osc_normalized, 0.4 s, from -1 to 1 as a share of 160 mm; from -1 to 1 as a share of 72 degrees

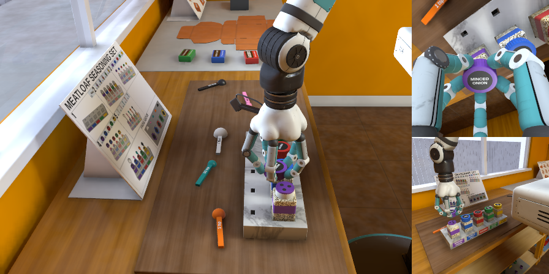R 477 247 159, 1 0 -100, -100 -5 -1, 40, tips 0 -28 146, 27 -8 146, 16 22 145, -16 22 146, -27 -9 146. Base. Camera 539 927 660, 10 -84 -53, -100 -9 -4

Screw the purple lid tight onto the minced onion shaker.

[-0.110, 0.064, -0.007, 0.004, -0.001, 0.212, 0.68, 0.000, 0.000, 0.000, 0.000, 0.000, 0.000, 0.000, 0.000, 0.000, 0.000, 0.000, 0.000, 0.000, 0.000, 0.000, 0.000, 0.000, 0.000]
